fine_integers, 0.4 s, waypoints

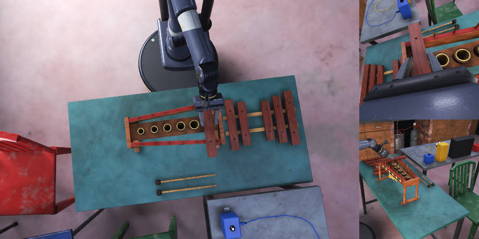R 524 64 242, 75 0 -66, 0 -100 0, 46. Base. Camera 614 -73 1306, -11 2 -99, 12 99 0
52417,6449,24246,-28574,-65,-13017,4650,0,0,0

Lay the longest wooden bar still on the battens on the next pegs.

52223,12933,26468,-28671,68,-13039,4950,80,-56,1
